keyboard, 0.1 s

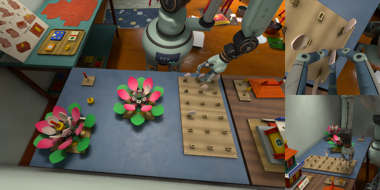R 324 599 467, -34 94 2, 7 0 100, 25, tips 0 -20 147, 18 10 147, -17 10 146. Base. Camera 652, -1 86 51, 100 1 0

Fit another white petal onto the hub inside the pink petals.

> x10
